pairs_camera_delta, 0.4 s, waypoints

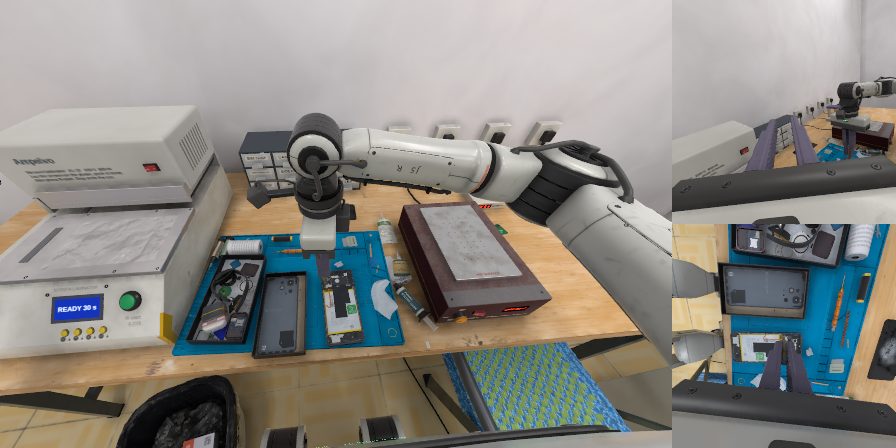R -24 88 454, 0 70 72, 1 -72 70, 9. L -370 -52 226, 62 -57 54, 79 44 -43, 24. Base. Head -5 46. Camera 480, 0 -70 -72

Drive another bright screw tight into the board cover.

R: position x=-1 y=-1 z=+0 rotation rx=+0.0 ry=-38.2 rz=-39.2 grip=-9 | L: position x=+0 y=+0 z=+0
